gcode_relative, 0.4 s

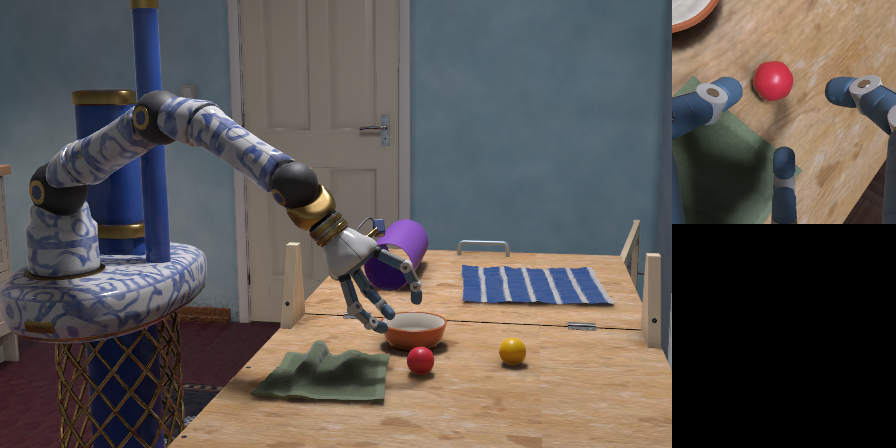R 316 717 100, 1 63 -78, 87 38 31, 63, tips 0 -40 146, 34 20 147, -34 20 147. Camera 1616 922 484, -96 -22 -18, -22 98 -2

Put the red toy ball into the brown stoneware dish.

G91 G1 X1.9 Y16.6 Z-38.0 A0.0 B0.0 C0.0 S57.2
M100 (thumb) 0.0 2.3 0.7
M100 (index) -0.1 0.0 0.1
M100 (middle) 0.1 0.0 0.1
